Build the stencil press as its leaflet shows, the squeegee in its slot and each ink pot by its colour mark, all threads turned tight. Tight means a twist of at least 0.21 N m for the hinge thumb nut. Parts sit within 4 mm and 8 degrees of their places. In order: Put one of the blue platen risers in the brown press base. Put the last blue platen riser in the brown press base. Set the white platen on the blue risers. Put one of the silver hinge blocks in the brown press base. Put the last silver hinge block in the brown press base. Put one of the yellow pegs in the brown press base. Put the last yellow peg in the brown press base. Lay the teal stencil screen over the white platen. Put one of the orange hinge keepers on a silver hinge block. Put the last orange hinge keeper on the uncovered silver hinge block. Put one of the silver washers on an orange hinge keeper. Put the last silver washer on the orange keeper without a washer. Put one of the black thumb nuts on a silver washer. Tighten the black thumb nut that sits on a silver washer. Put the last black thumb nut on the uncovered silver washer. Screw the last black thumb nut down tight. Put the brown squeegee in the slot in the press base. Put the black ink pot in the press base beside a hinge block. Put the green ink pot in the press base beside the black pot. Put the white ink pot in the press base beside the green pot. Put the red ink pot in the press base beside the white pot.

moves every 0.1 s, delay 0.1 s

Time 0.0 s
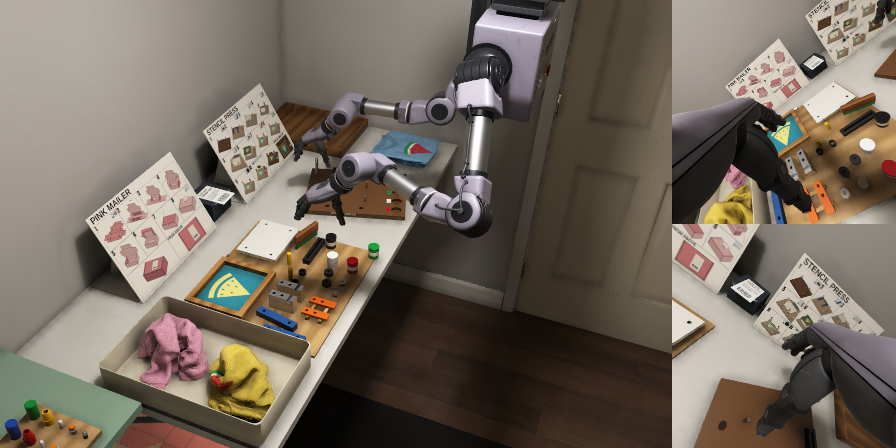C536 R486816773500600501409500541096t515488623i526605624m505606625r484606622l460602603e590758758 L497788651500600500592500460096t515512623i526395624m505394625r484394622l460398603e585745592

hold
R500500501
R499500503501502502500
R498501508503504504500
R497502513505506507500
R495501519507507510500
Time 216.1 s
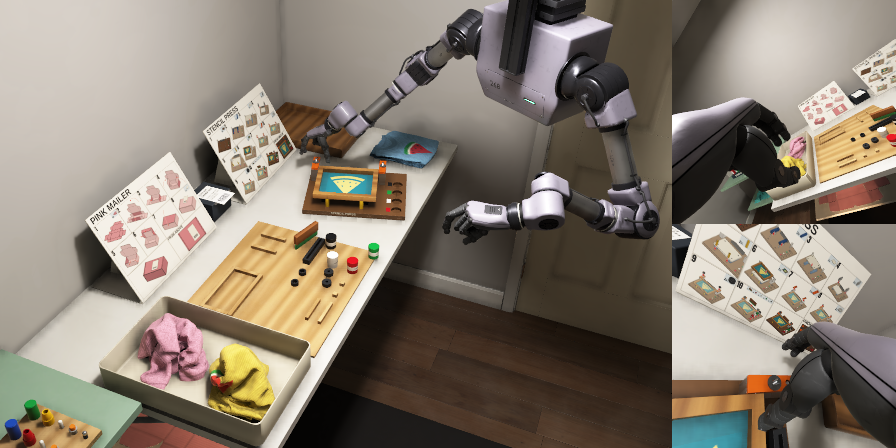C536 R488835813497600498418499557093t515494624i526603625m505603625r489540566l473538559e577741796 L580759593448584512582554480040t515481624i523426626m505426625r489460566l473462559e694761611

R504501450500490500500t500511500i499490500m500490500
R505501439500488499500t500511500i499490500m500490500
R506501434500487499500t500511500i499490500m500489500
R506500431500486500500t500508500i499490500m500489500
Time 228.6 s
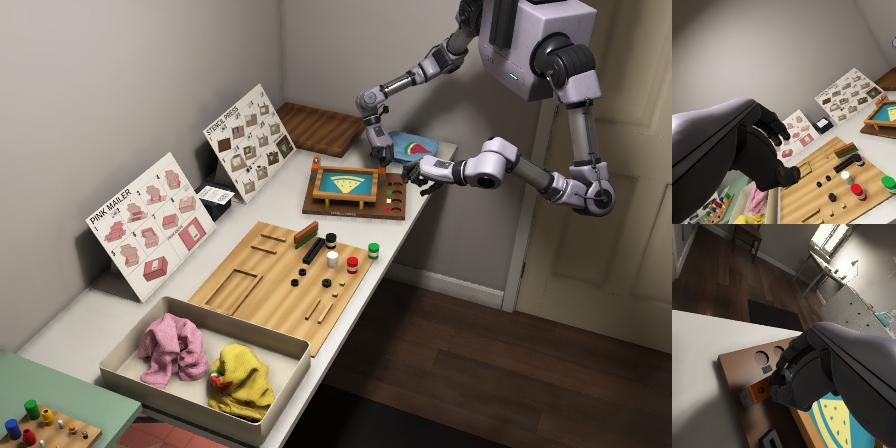C536 R550837809501600501541501409023t514527624i522564625m505565625r488543556l472540551e604747838 L559759648453584526574554460040t515481624i523426626m505426625r489460566l473462559e674760635

R500500500499561501500i500493498
R500501500500554501500
R500501500500545501500
R500500500500542501500
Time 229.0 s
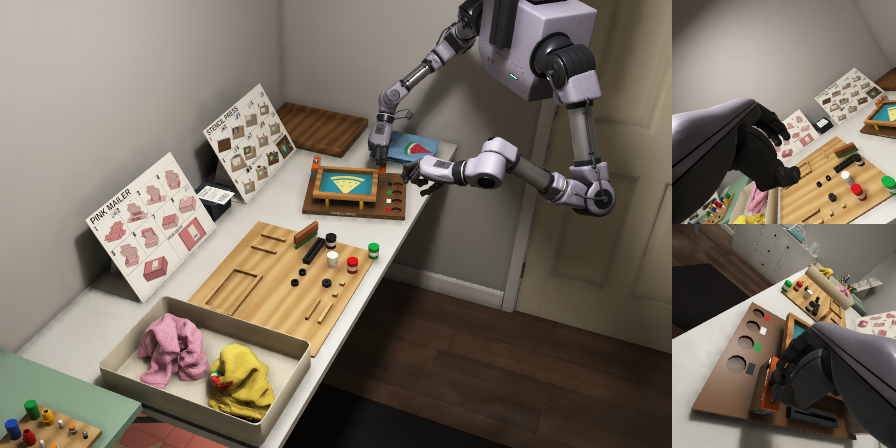C536 R550837809502600501460501408022t514528624i522565625m505565625r488543556l472540551e616736848 L559759647453584526574554460040t515481624i523426626m505426625r489460566l473462559e674760635

R500500500500539501500
R500500499500538502500
R500500499500538502500
R500500500500538501500
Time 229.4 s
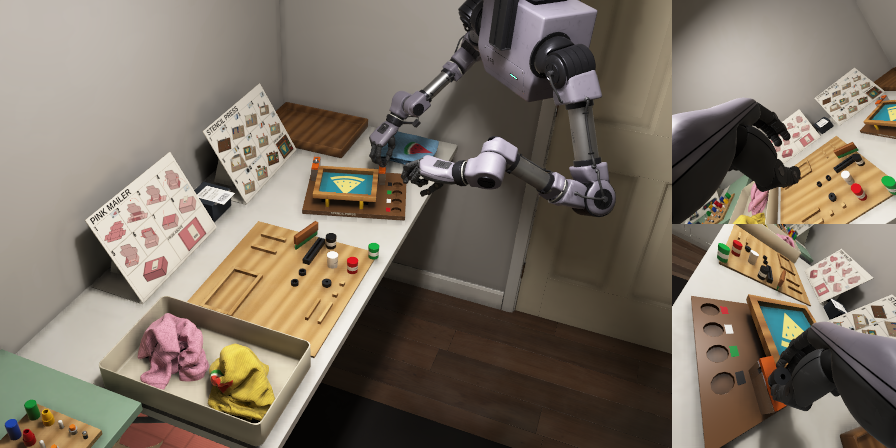C536 R550837809502600499416501445022t514528624i522565625m505565625r488543556l472540551e632741842 L559759647453584525574554460040t515481624i523426626m505426625r489460566l473462559e674761635

R500501500501540501500
R500501500501542501500t503512497m500494498
R500501500501548501500
R499500500501555500500
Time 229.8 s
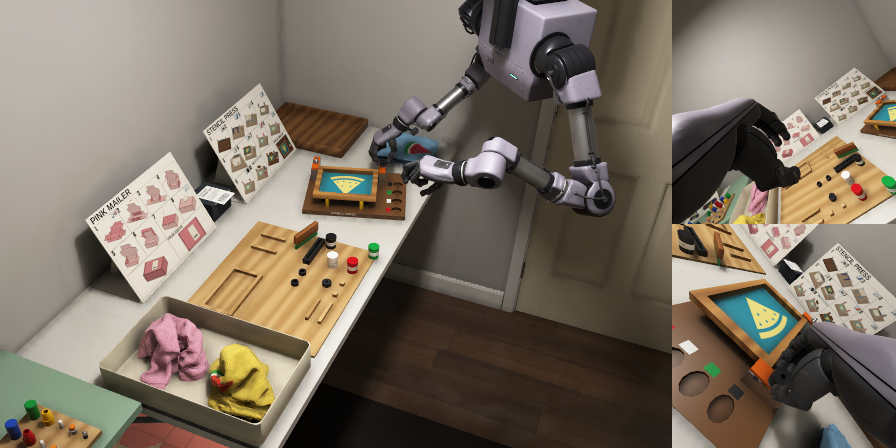C536 R550837809501600499400501497022t514528624i522565625m505565625r488543556l472540551e642749830 L559759647453584525574554460040t515481624i523426626m505426625r489460566l473462559e674761635

R499500500501559500500
R499500500501561500500
R500500500501562500500
R500500500501562500500
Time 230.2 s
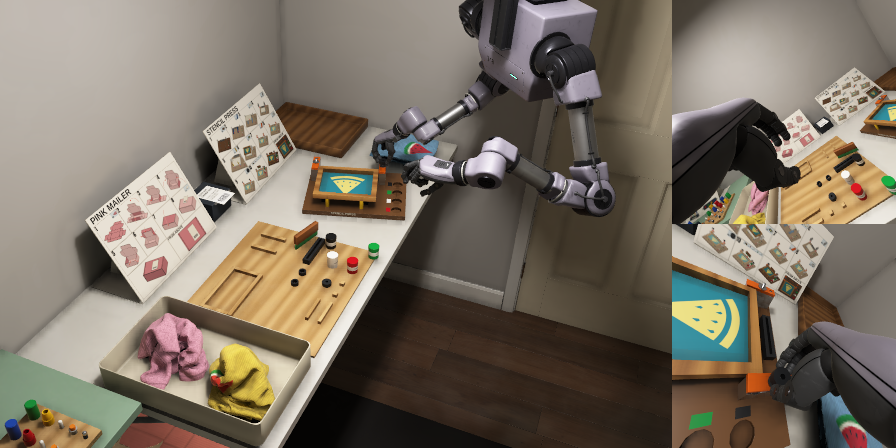C536 R549837809499600498429501570022t515528624i522565625m505565625r488543556l472540551e642760811 L559759647453584525574554460040t515481624i523426626m505426625r489460566l473462559e674761635

R500500500501561499500
R500500500501561499500
R500500500501562499500
R500500500501560499500
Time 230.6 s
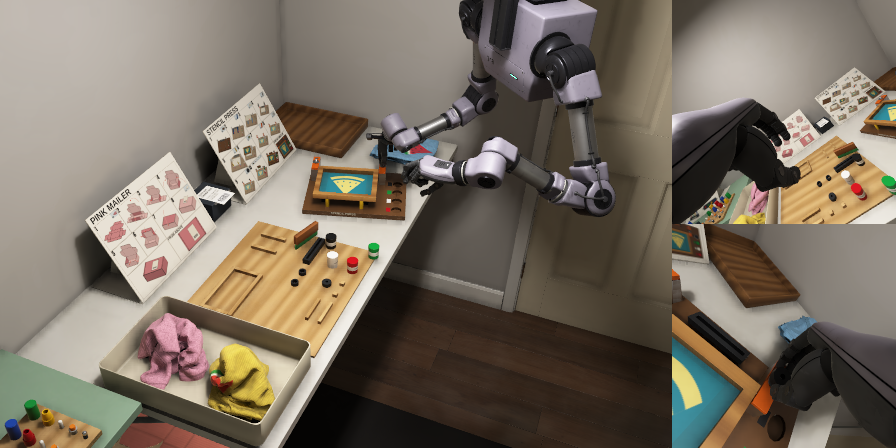C536 R549837809498600499508501600022t515528624i522565625m505564625r488543556l472540551e627769798 L559759647453584525574554460040t515481624i523426626m505426625r489460566l473462559e674761635

R500500500500542498500
R500500500500520498500
hold
hold
